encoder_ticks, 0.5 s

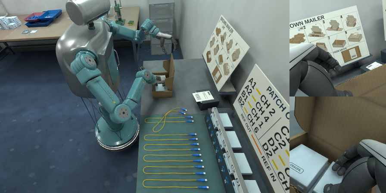R joints 43 34 -62 120 18 -67 74, 455 -37 861, 3 38 -92, 99 10 7, 30, tips 16 24 125, 21 69 125, 4 69 125. L joints 56 30 -40 125 32 -79 67, 525 59 1072, 25 -51 -82, -96 1 -29, 42, tips 15 -18 124, 21 -75 125, 4 -76 126. Torso joints 293. Base. Camera 416 -858 1621, -7 68 -73, 100 2 -7
2541,2434,1338,3412,2257,1287,2885,30,16,24,125,21,69,125,4,69,125,2682,2389,1598,3474,2411,1150,2806,42,15,-18,124,21,-75,125,4,-76,126,293,0,0,2048

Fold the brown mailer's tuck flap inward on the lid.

2538,2433,1336,3405,2254,1289,2886,30,14,25,124,21,69,125,4,70,125,2727,2315,1529,3458,2291,1093,2822,42,15,-18,124,21,-75,125,4,-75,126,293,0,0,2048
